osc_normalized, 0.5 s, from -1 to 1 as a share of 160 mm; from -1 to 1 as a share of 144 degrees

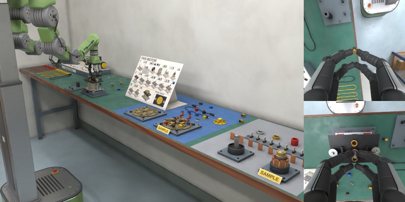R 494 81 128, -1 1 -100, 0 100 1, 8, tips 19 -9 143, 18 15 143, -18 7 144, -18 -10 144. L 369 460 177, 0 -1 -100, -99 14 0, 4, tips 19 10 146, 18 -10 146, -18 -4 145, -18 6 145. Base. Camera -548 -1906 641, 58 75 -30, 79 -62 -2

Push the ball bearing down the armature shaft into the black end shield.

[0.001, -0.007, -0.011, 0.000, 0.000, 0.000, 1.00, 0.000, 0.000, 0.000, 0.000, 0.000, 0.000, 0.000, 0.000, 0.000, 0.000, 0.000, 0.000, 0.000, 0.000, 0.000, 0.000, 0.000, 0.000, 1.00, 0.000, 0.000, 0.000, 0.000, 0.000, 0.000, 0.000, 0.000, 0.000, 0.000, 0.000, 0.000, 0.000, 0.000, 0.000]
